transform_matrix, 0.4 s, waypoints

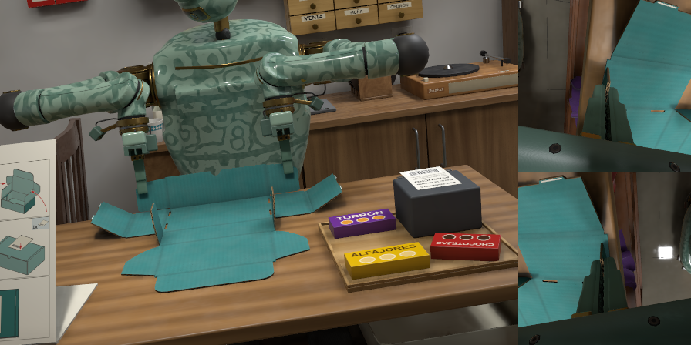R 440 -209 895, 24 1 -97, -96 -12 -24, 2. L 432 111 894, 25 1 -97, 97 -2 25, 2. Base. Camera 1850 63 1300, -96 -1 -28, 3 99 -13
right matrix: 0.117 -0.963 0.242 0.440 -0.993 -0.119 0.007 -0.209 0.022 -0.241 -0.970 0.895; gripper: 0.002
left matrix: 0.012 0.968 0.250 0.432 1.000 -0.016 0.013 0.111 0.017 0.249 -0.968 0.894; gripper: 0.002
base: 0.000 0.000 0.000

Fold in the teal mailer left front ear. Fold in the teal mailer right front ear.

right matrix: 0.746 -0.630 0.216 0.475 -0.648 -0.762 0.013 -0.192 0.156 -0.150 -0.976 0.902; gripper: 0.000
left matrix: 0.233 0.946 0.224 0.448 0.970 -0.242 0.011 0.109 0.065 0.215 -0.975 0.897; gripper: 0.000
